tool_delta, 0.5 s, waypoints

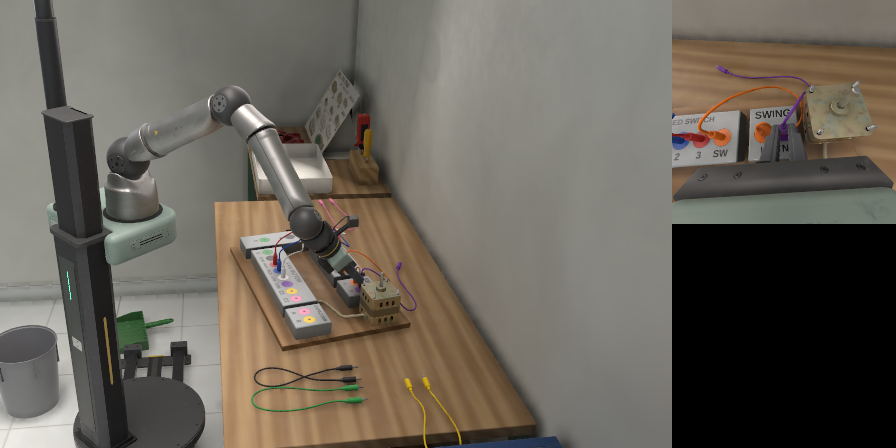R 98 858 1486, 60 77 23, 36 0 -93, 11. Base. Camera 1805, 2 43 90, 100 -5 0

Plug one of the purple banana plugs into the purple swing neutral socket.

R487500516500499500490 B500500500
